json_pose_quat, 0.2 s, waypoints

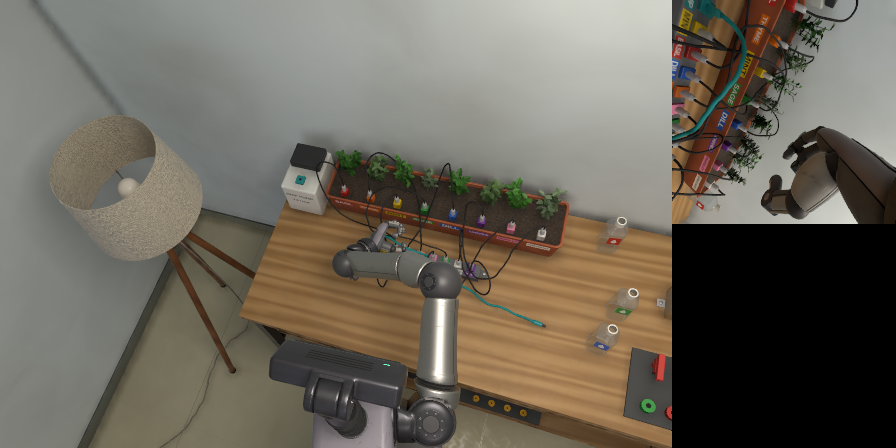R 547 -115 1062, 4 -91 -41, 100 4 1, 15, tips 14 20 90, 14 59 92, 6 37 62, -8 34 55. Base. Camera -100 -152 2460, 44 15 -89, 3 -99 -15
{"arm": {"position": [0.547, -0.115, 1.062], "rotation": [0.396, 0.583, 0.602, -0.374], "gripper": 0.015, "thumb": [0.014, 0.020, 0.090], "index": [0.014, 0.059, 0.092], "middle": [0.006, 0.037, 0.062], "ring": [-0.008, 0.034, 0.055]}, "base": [0.000, 0.000, 0.000]}

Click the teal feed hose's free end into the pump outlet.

{"arm": {"position": [0.542, -0.130, 1.062], "rotation": [0.388, 0.556, 0.631, -0.378], "thumb": [0.013, 0.020, 0.090], "index": [0.014, 0.060, 0.092], "middle": [0.006, 0.036, 0.062], "ring": [-0.008, 0.034, 0.054]}}
